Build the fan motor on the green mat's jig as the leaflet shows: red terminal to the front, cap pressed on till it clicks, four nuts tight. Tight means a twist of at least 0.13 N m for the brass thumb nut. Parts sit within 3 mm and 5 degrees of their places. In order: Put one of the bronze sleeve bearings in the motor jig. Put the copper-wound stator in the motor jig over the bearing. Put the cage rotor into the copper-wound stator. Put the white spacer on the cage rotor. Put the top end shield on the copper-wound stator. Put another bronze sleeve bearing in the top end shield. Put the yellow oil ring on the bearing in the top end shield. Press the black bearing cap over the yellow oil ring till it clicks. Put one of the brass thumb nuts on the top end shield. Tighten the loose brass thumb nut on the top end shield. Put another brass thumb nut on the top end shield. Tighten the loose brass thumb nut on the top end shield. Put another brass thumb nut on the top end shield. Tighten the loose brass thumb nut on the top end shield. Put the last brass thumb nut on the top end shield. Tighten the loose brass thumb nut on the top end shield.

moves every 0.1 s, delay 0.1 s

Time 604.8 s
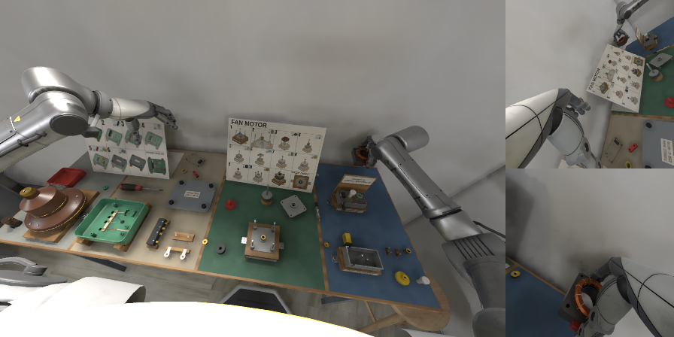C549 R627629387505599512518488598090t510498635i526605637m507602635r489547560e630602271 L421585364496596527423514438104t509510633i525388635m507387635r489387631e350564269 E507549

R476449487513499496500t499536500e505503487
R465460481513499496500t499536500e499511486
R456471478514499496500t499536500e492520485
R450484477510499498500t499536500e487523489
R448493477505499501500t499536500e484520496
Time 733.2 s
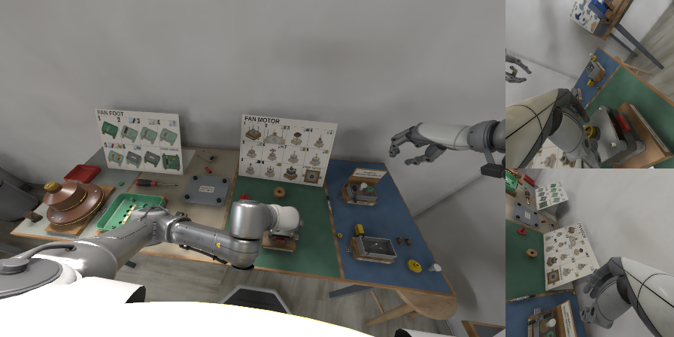C549 R612588340511596525441486580024t515530634i525570635m507571635r489544571e651518228 L526637311502590543400502500019t516475622i517424623m507455578r489457570e421625302 E507549

Lm499497506
Lm499496506
L499500503r500499502
L499497505498500500500
L498489505
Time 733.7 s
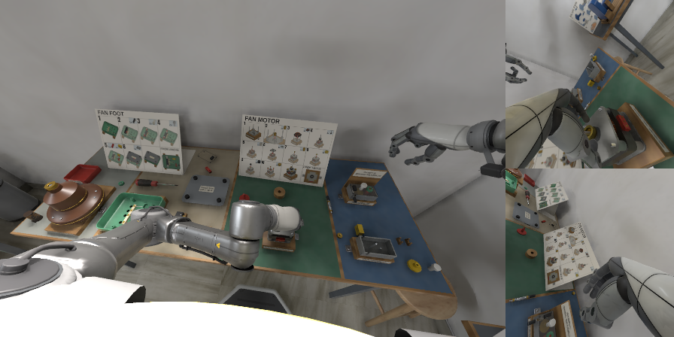C549 R612588340511596525441486580024t515530634i525570635m507571635r489544571e651518229 L526637311502590543400503500022t515475622i517423623m506451583r489456572e421625303 E507549

L498480503m500499502r500500499
L497473501499499500500
L498470499m500500499
L500472498500500500500m500501497e525510494
L501477498e542538458
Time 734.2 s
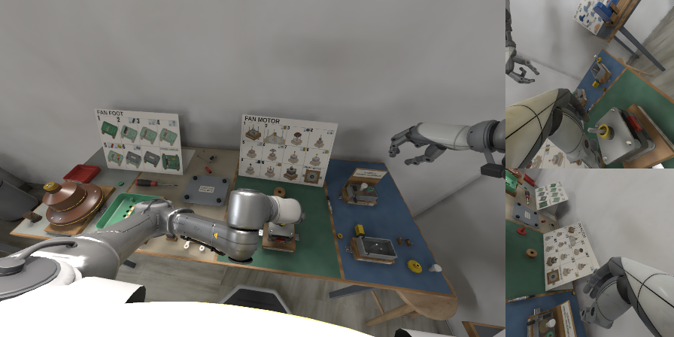C549 R612588339511596525441486580024t515530634i525570635m507571635r489544571e651518228 L526625312502591542400503499022t515475622i517423623m506451584r489456572e428623306 E507549

L499486498m500501498e540540450
Lm500501498e523520472
hold
Lm500501499
hold
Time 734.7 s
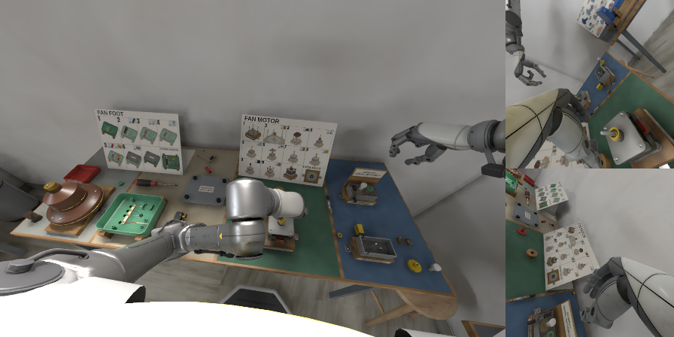C549 R612588340511596525441486580024t515530634i525570635m507571635r489544571e650518228 L525620312502591542400503500021t515475622i517424623m506452581r489456572e438634294 E507549

hold
hold
hold
hold
L499500499
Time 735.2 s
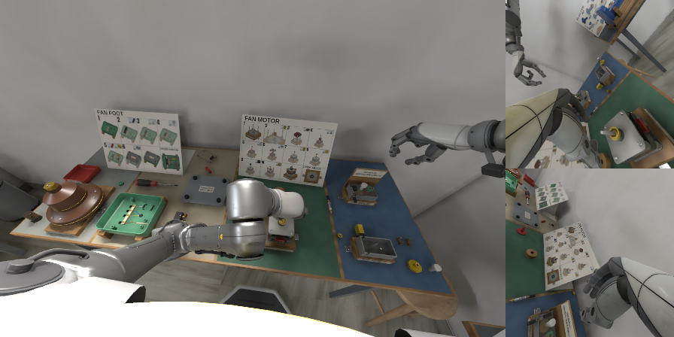C549 R612588339511596525441486580024t515530634i525570635m507571635r489544571e650518228 L526620312502591542400502499021t515475622i517424623m506453581r489456572e438634294 E507549

hold
hold
Li500499500
Lt500501500
hold
L499499499
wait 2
L499499499499500500500
L499499499496500500500e500497504
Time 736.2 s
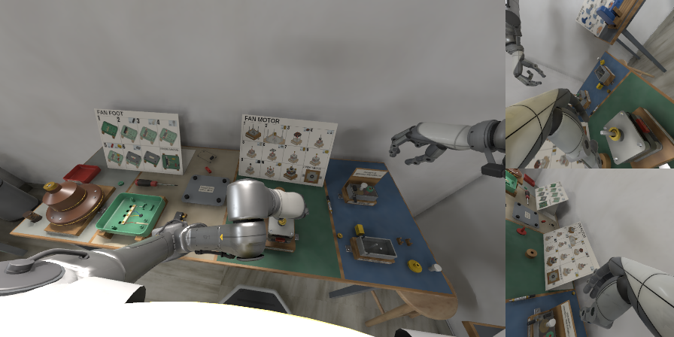C549 R612588339511596525441486580024t515530634i525570635m507571635r489544571e650518228 L526620312502591542400502499022t515476622i517423623m506453581r489456572e438634294 E507549

L499499500493500500500e498493510
L498500501489500501500e496490515
L498500502485500501500
L499499502482500500500
L500500501481500500500e499494509
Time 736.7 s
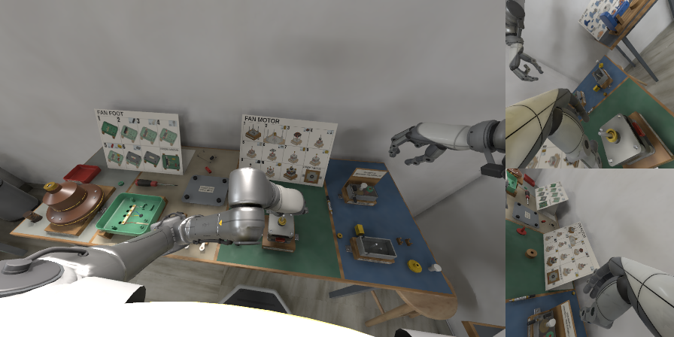C549 R612588339511596525441486580024t515530634i525570635m507571635r489544571e651518228 L526621311501597524400501499022t515476622i517423623m506453581r489456572e438631298 E507549

L499505501483500500500e490490513
L498511502486499500500e488495506
L498521501491499500500
L499529499
L499529498
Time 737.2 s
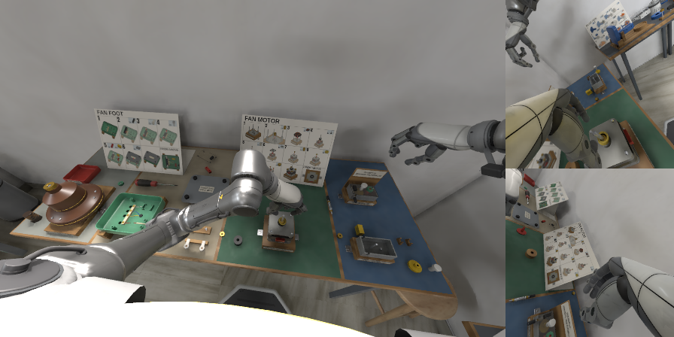C549 R612588339511596525441486580024t515530634i525570635m507571635r489544571e651518227 L526628311500600500400500498022t515476622i517423623m506453581r489456572e433630298 E507549

L498523499
L499515499
L499509499
hold
hold
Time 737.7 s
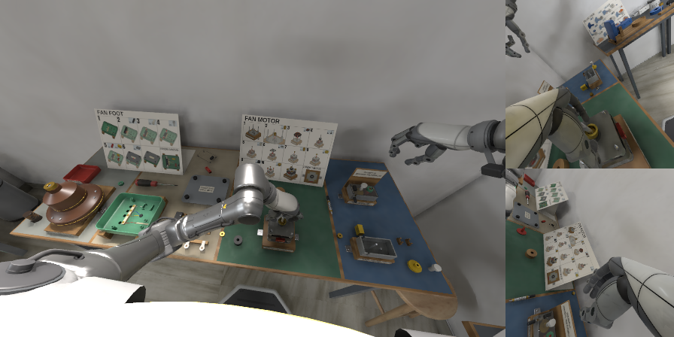C549 R612588339511596525441486580024t515530634i525570635m507571635r489544571e651518228 L526637311500600500400500498022t515476622i517423623m506453581r489456572e430633294 E507549

hold
Lt500497500i500503500
L499500500t501496500i501505500
Lt501496500
Lt501496500i501505500
Lt501496500i500505500
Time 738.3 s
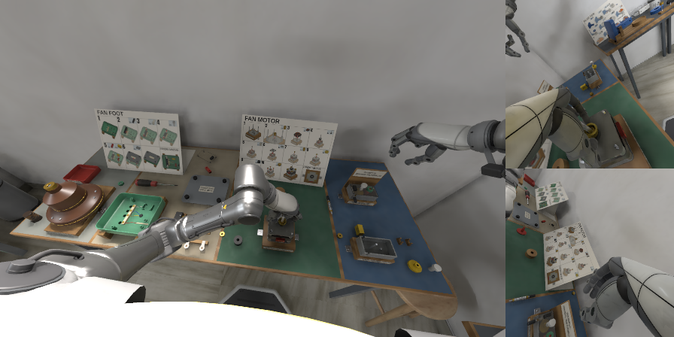C549 R612588339511596525441486580024t515530634i525570635m507571635r489544571e651518228 L526637311500600500400500498016t516472622i518427623m506453580r489456572e430633294 E507549

Lt501496500i500505500
Lt500496500i500505500
Lt500499500i500501499
Lt500498499i501503498m500500497r500500497
Lt500498499
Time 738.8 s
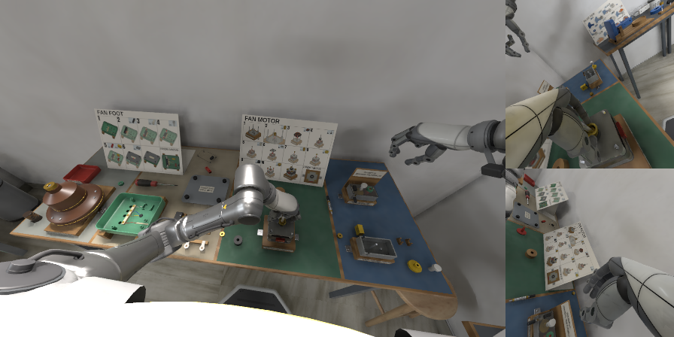C549 R612588339511596525441486580024t515530634i525570635m507571635r489544571e651518228 L526637311500600500400500498011t516469622i518431624m506453580r489456572e430633294 E507549

Lt500497499i500504499m500500496r500500497
Lm500500497r500500497
Lt500496500m500500497r500500497
Lm500500497r500500497
Lm500500497r500499498
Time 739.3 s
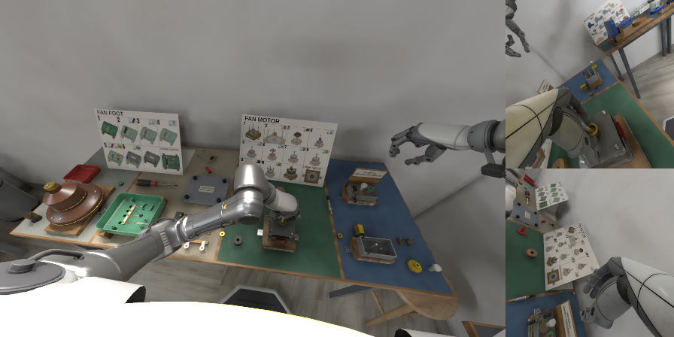C549 R612588339511596525441486580024t515530634i525570635m507571635r489544571e651518228 L526637311500600500400500498010t516469622i518432623m507453575r489456566e429633294 E507549

L498497499t500496499r500499498
L499493499
L499489499
L499485499
L499482499
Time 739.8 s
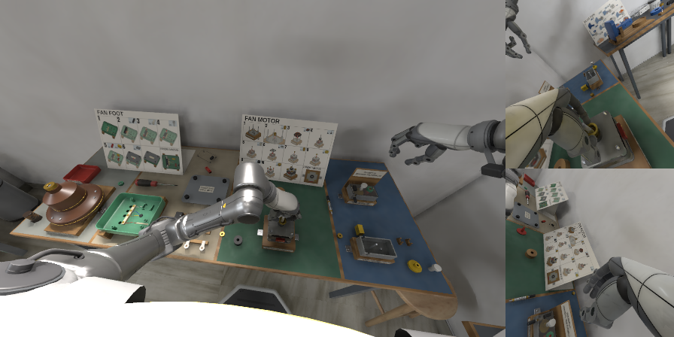C549 R612588339511596525441486580024t515530634i525570635m507571635r489544571e651518228 L526634311500600500400500498010t517469622i518431623m507453572r489455564e431631296 E507549

L499479499e510494510
L499480499e510494510
L499483499e508495509
L499488499
L499492500
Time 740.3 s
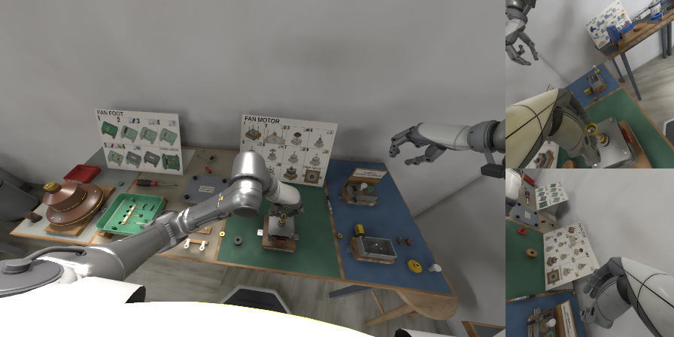C549 R612588339511596525441486580024t515530634i525570635m507571635r489544571e650518228 L526625311500600500400500498010t517469622i518431623m507453572r489455564e434629301 E507549

L499496500
L499498499
hold
hold
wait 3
L498499500497501500500
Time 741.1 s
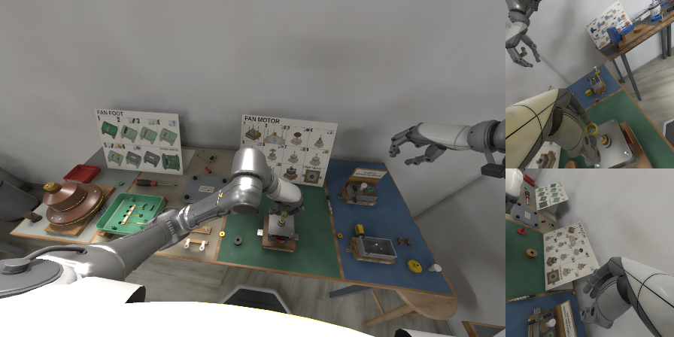C549 R612588339511596525441486580024t515530634i525570635m507571635r489544571e651518228 L526624311500600500400500498010t517469622i518431623m507453572r489455564e435629301 E507549

L498500500493501499500
L498500501488500499500
L499500502485500498500
L499500502483500498500
L499501502482500498500
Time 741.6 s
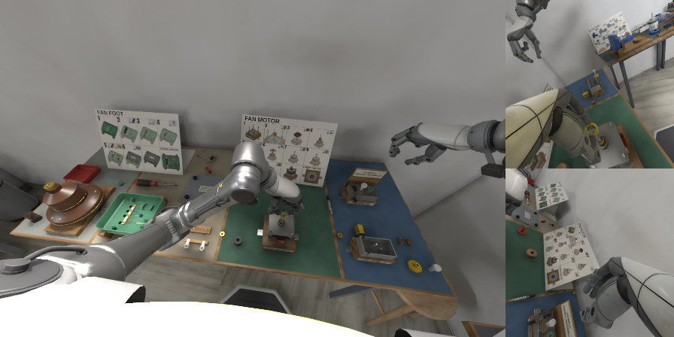C549 R612588339511596525441486580024t515530634i525570635m507571635r489544571e651518228 L526624311502598482400502499010t517469622i518431623m507453572r489455564e435629301 E507549

L498501502484500499500
L498501501487500499500e504503496
L499500500491499499500
L499500499495499499500
hold
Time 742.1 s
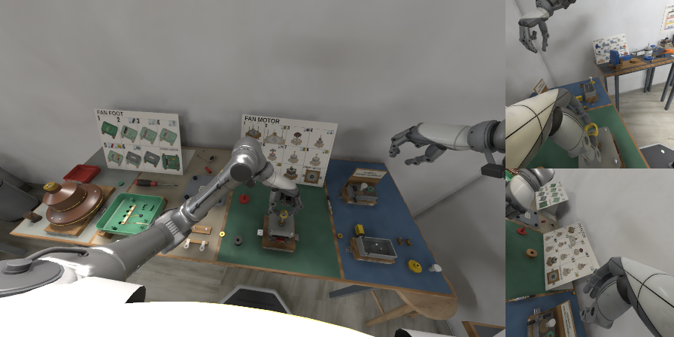C549 R612588339511596525441486580024t515530634i525570635m507571635r489544571e651518228 L526624311504591459400503498010t517469622i518431623m507453572r489455564e436630299 E507549

hold
L499499500500500500500
hold
hold
hold
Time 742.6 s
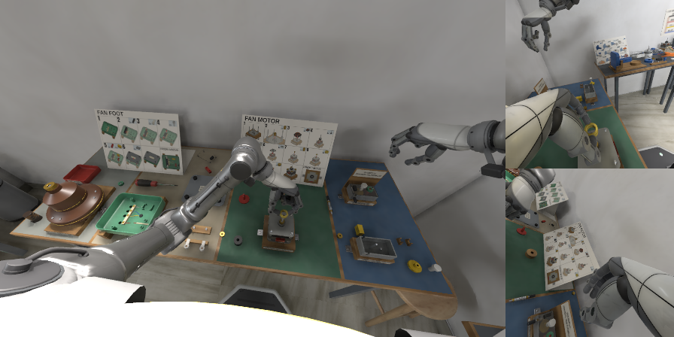C549 R612588339511596525441486580024t515530634i525570635m507571635r489544571e651518228 L526624311504591458400503498010t517469622i518431623m507453572r489455564e436630299 E507549

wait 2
L499501499
L499503500
L499504500
L499503499
L499503499
L498504499
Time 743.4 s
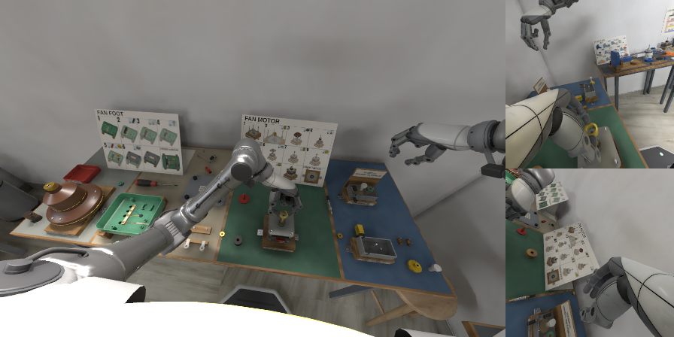C549 R612588339511596525441486580024t515530634i525570635m507571635r489544571e651518228 L526626312504591458400503498010t517469622i518431623m507453572r489455564e435630298 E507549

L498504499t500496498
L499504499t500496498
Lt500496499
Lt499497499
Lt499497499
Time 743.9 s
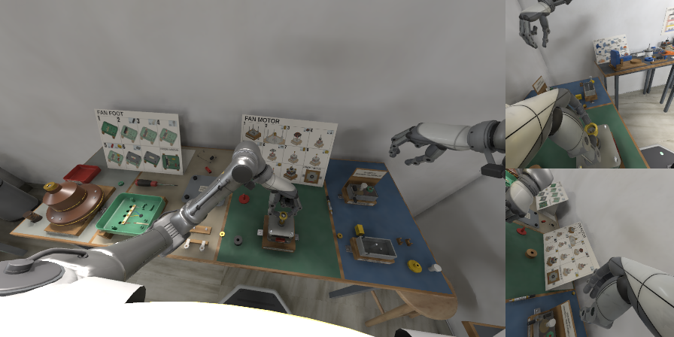C549 R612588339511596525441486580024t515530634i525570635m507571635r489544571e651518228 L526628312504591458400503498010t517468622i518431623m507453572r489455564e435631298 E507549

Lt499496499
Lt499496499
Lt499496499
L499500499t499496499
L499506499t499496499
L498512499t499496499
L498515499t499496499
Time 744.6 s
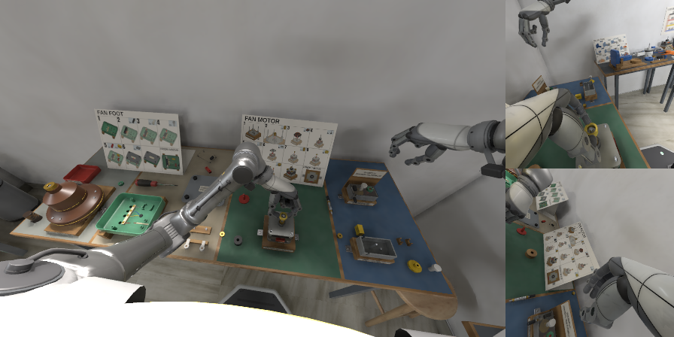C549 R612588339511596525441486580024t515530634i525570635m507571635r489544571e650518228 L526631312504591458400503498010t517469622i518431623m507453572r489455564e434632296 E507549

L499514499t499496499
L499510499t499496499
L499506499t499496499
L499504500t499496499
L499502500t499496499
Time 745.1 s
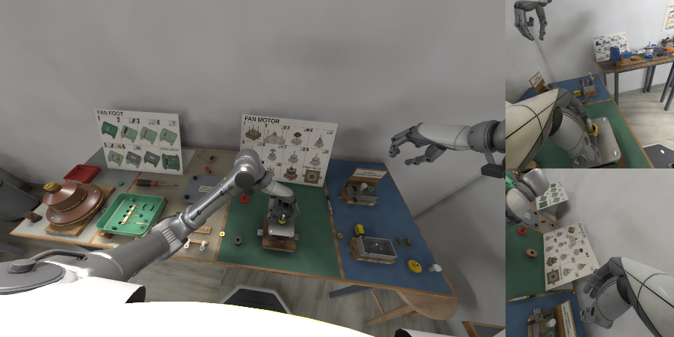C549 R612588339511596525441486580024t515530634i525570635m507571635r489544571e651518228 L526636312504591458400503498010t517469622i518431623m507453572r489455564e433633294 E507549

L498501500t499496499
L497500498t499496499
L498500497t499496499
L500500497t499496499
L502500498t499496499
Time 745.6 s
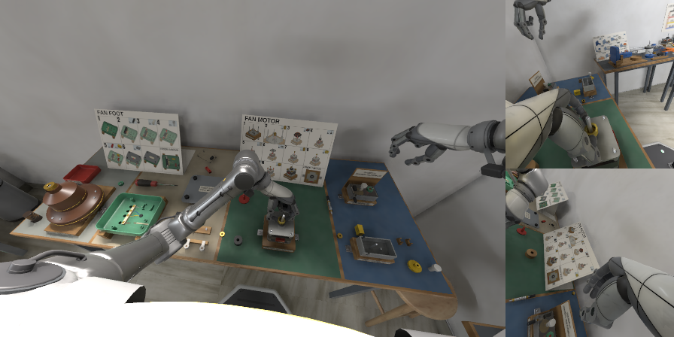C549 R612588339511596525441486580024t515530634i525570635m507571635r489544571e651518228 L525636311504591458400503498010t517469622i518431623m507453572r489455564e433633294 E507549

L502500500t499496499
L500500502t499496499
L498500502t499496499
L496500501t499496499
L496500498t499496499
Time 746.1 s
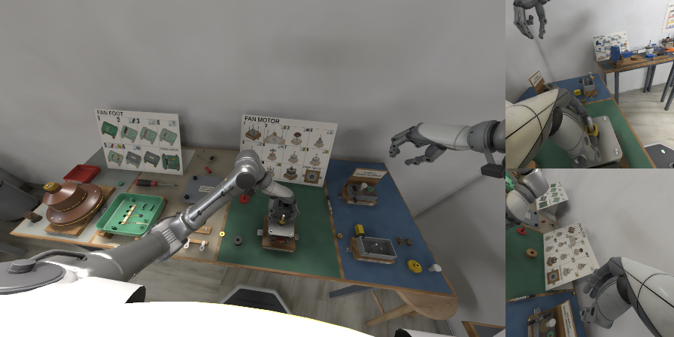C549 R612588339511596525441486580024t515530634i525570635m507571635r489544571e651518228 L526637312504591458400503498010t517469622i518431623m507453572r489455564e433633294 E507549

L497500497t499496499
L499500496t499497499
L501500497t499497499
L502501499t499497499
L501501501t499497499
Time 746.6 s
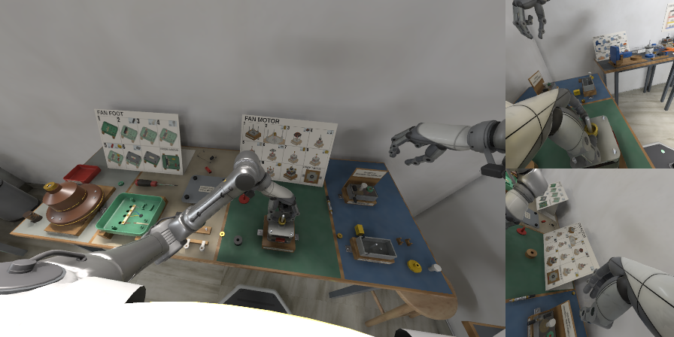C549 R612588339511596525441486580024t515530634i525570635m507571635r489544571e651518228 L526637311504591458400503498010t517468621i518431623m507453572r489455564e433633294 E507549

L499500502t499497499
L497499501t499496499
L496500499t499496499
L498501498t499496499
L499501498t499497499
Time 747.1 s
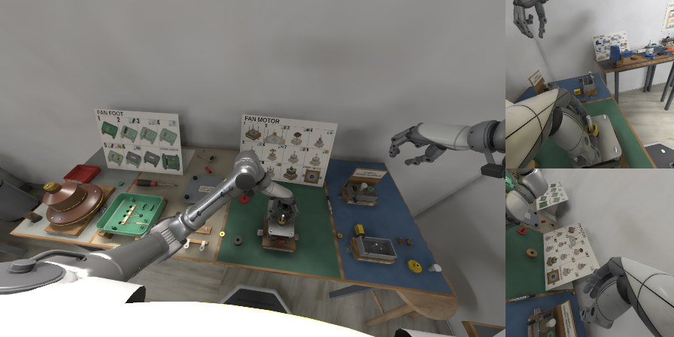C549 R612588339511596525441486580024t515530634i525570635m507571635r489544571e651518228 L525638312504591458400503498010t517468621i518431623m507453572r489455564e432633293 E507549

L499501498t499497499
L499501499t499497499
Lt499497499
Lt499497499
Lt499497499
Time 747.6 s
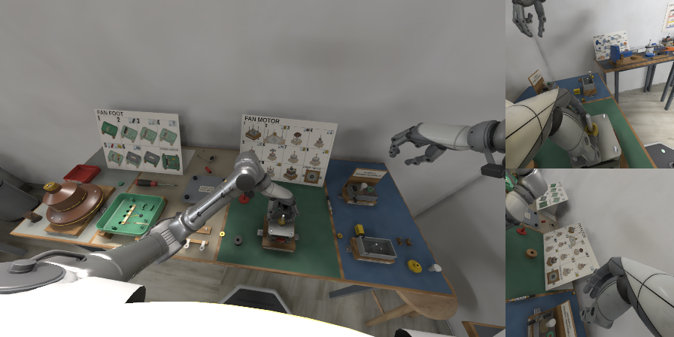C549 R612588339511596525441486580024t515530634i525570635m507571635r489544571e651518228 L526638312504591458400503498010t517469621i518431623m507453572r489455564e432633293 E507549

Lt499497500
Lt499497500
Lt499497499
Lt499497499i501503499
Lt500499500i500501500
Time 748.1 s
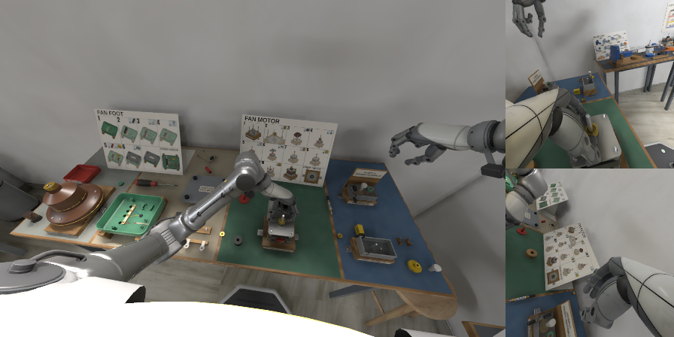C549 R612588339511596525441486580024t515530634i525570635m507571635r489544571e651518228 L526638312504591458400503498010t517469621i518431623m507453572r489455564e432633293 E507549

Lt500501500i500499500
hold
Lt500501500i500499500
Lt500501500i500499500
Lt499503500i499497500
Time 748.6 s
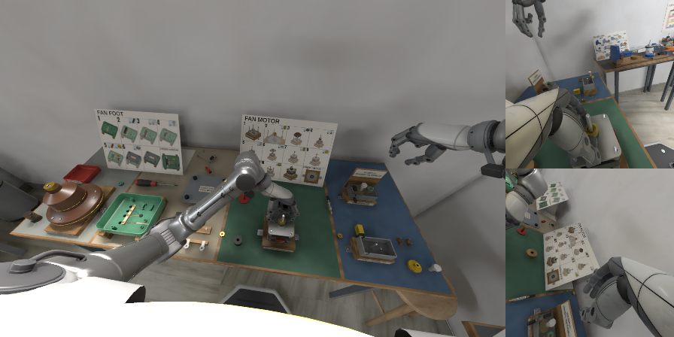C549 R612588339511596525441486580024t515530634i525570635m507571635r489544571e651518228 L526638312504591458400503498013t516470622i518430624m507453572r489455564e432633293 E507549

Lt499505500i499494500m500500502r500501502
Lm500500505r500501505
Lm500500506r500501506
Lm500500505
Lr500500503
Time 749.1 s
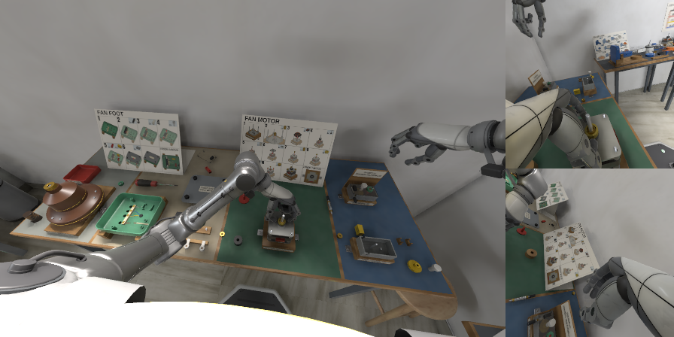C549 R612588339511596525441486580024t515530634i525570635m507571635r489544571e651518228 L526638312504591458400503498020t516475622i517424624m507453578r489457570e432633293 E507549

hold
Lm500500501
hold
L499499499
L499495499e505500501
L499489499
L499482499
L499476499
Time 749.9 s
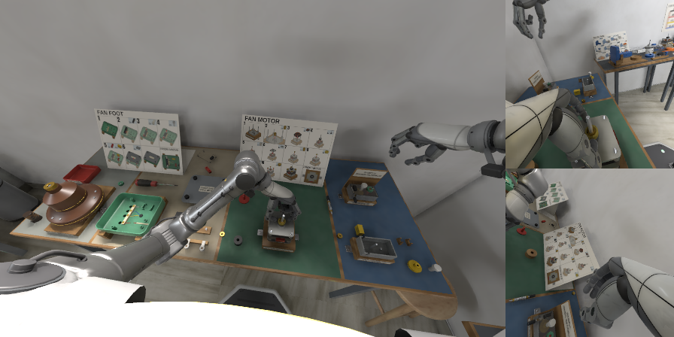C549 R612588339511596525441486580024t515530634i525570635m507571635r489544571e651518228 L526635312504591458400503498021t516475622i517423624m507453580r489456571e433633294 E507549

L499471499
L499470499
L499474500e501487520
L499480499e494484521
L499489499e494488514
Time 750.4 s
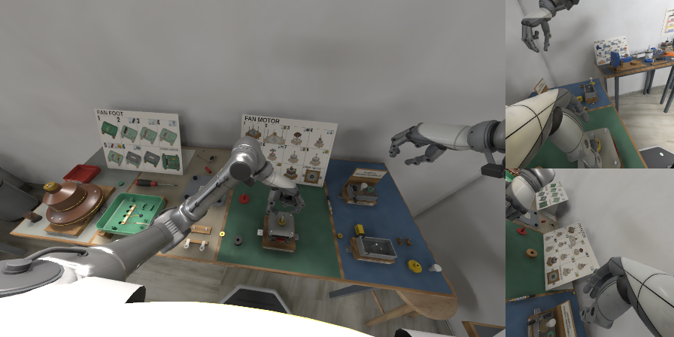C549 R612588339511596525441486580024t515530634i525570635m507571635r489544571e650518228 L526622312504591459400503498021t516475622i517423624m507453580r489456571e434627303 E507549

hold
hold
hold
L499499499e492492509
Le476477523
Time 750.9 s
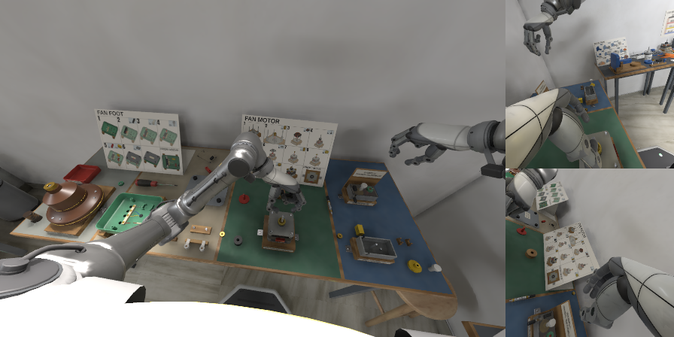C549 R612588339511596525441486580024t515530634i525570635m507571635r489544571e650518228 L526620312504591458400503498021t516475622i517423624m507453580r489456571e432625306 E507549

Le466463533
Le465456534
Le469452533
Le474450530
Le479447528
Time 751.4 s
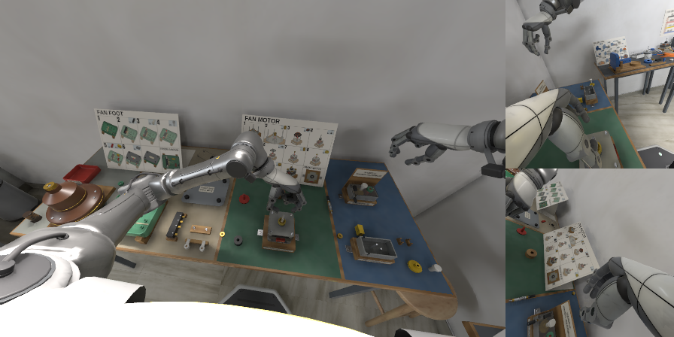C549 R612588339511596525441486580024t515530634i525570635m507571635r489544571e651518227 L526620311503591459400503498021t516475622i517423624m507453580r489456571e416603322 E507549

Le483445526
Le488444524
Le493444521
Le498443519
Le502445516
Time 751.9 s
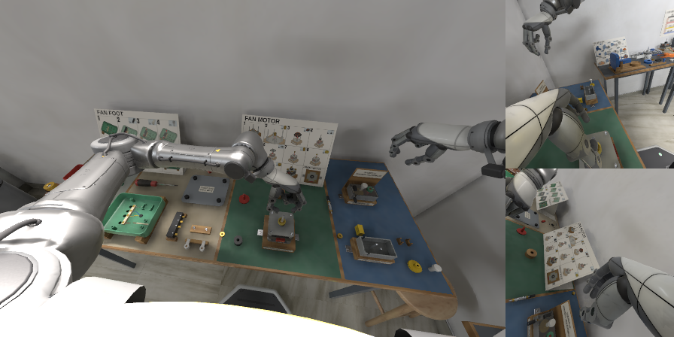C549 R612588339511596525441486580024t515530634i525570635m507571635r489544571e651518227 L526620311503591458400503498021t516475622i517423624m507453580r489456571e411574334 E507549

Le506445514
Ri500501500m500501500 Le510444512
R493501497500498500500t499496500i500504500m500504500 L493497502501499500500
R483503495499496499500t499493500i500508500m500508500 L484494506504498501500
R470507493498493499500t498490500i500510500m500510500 L475492509508496501500
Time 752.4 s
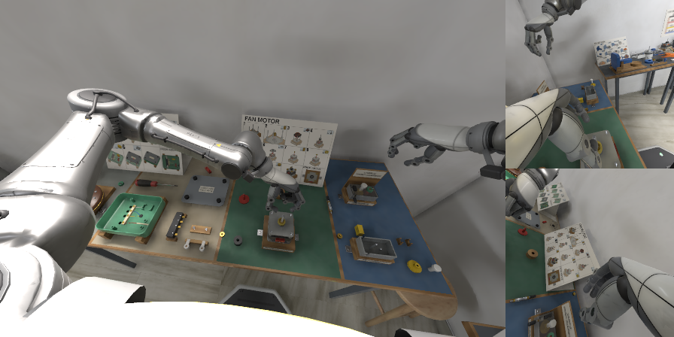C549 R609589338511596525439486578032t515527634i525575635m507575635r489544571e650518228 L523620313504592460400502497021t516475622i517423624m507453580r489456571e410553338 E507549

R460509490498490498500 L469489512512494500500
R453512488498488498500 L468489512515494499500
R449513486499487499500 L469490511517494498500
R452513487500487499500 L473492509516495498500
R459512489502489500500e498499525 L478494508514495498500e476490485
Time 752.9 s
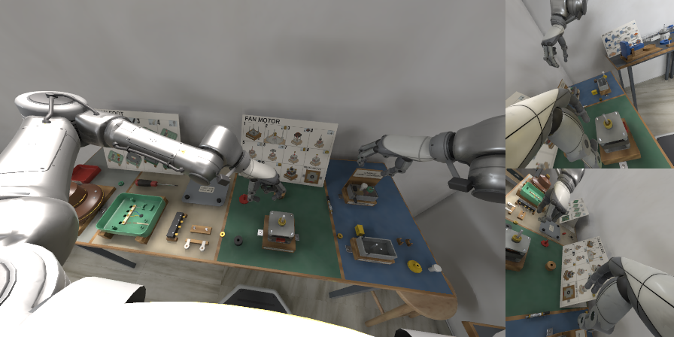C549 R587595333509596525424491564046t513520634i525582635m507582635r489544571e651517239 L509615320509599486401507487021t516475622i517423624m507453580r489456571e392552329 E507549

R464510490502490501500e495494526 L482494508513496498500e490457492
R462511489503489501500e493493530 L481493507513496497500e496437494
R455513487504488501500e494501535 L476492508515495497500e493444489
R449515484504486502500e494510540 L470492508516495497500e487461483
R447516484502485502500e493514544 L468491510517494496500e482473480
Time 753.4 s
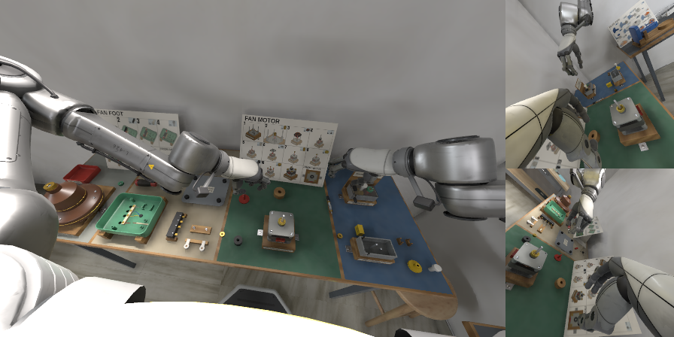C549 R564602327503595532413487547046t513519634i525582635m507582635r489544571e647516255 L497611326514598513403516481021t516475622i517423624m507453580r489456571e385529322 E507549

R447515486501485502500e489515549 L464490514515494497500e477479474
R447515487500485502500e484515552 L459488518510493499500e471482466
R447514486500485502500e479517553 L454486522505491501500
R447515486500485502500 L452484524502490502500
R447515486500486502500 L452484525501491503500
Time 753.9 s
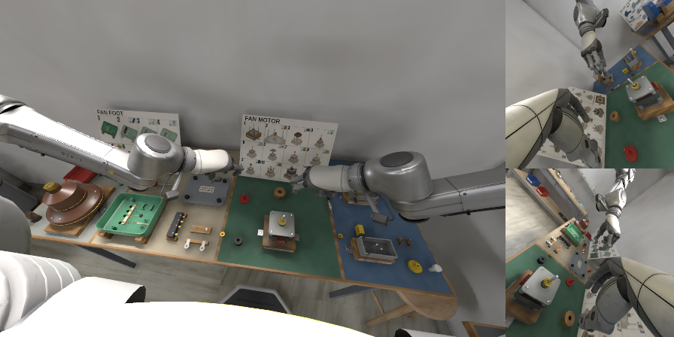C549 R537610320492595531404485522046t513519634i525582635m507582635r489544571e639524281 L476605337512594531407521470021t516475622i517423624m507453580r489456571e370520303 E507549

R447515486500486501500 L452484525501491503500
R448514487499486500500 L452484525498490503500
R448514488496486498500 L452483525495490504500
R449515489493486497500 L454483526493490504500
R452516490492487495500e436492544 L456484525493491504500
